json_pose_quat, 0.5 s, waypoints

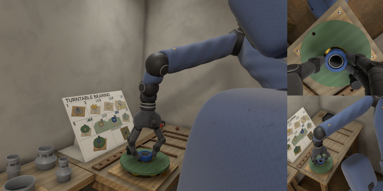R 524 94 78, 0 0 -100, 7 100 0, 47, tips 0 -35 176, 15 34 178, -15 35 178. Base. Camera -158 345 417, 94 -32 -15, -32 -95 4
{"arm": {"position": [0.524, 0.094, 0.078], "rotation": [0.002, -0.036, -0.999, -0.002], "gripper": 0.047, "thumb": [0.000, -0.035, 0.176], "index": [0.015, 0.034, 0.178], "middle": [-0.015, 0.035, 0.178]}, "base": [0.000, 0.000, 0.000]}

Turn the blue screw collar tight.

{"arm": {"position": [0.524, 0.094, 0.077], "rotation": [0.000, -0.061, -0.998, 0.001], "gripper": 0.033, "thumb": [0.000, -0.008, 0.167], "index": [0.015, 0.013, 0.172], "middle": [-0.015, 0.013, 0.172]}}
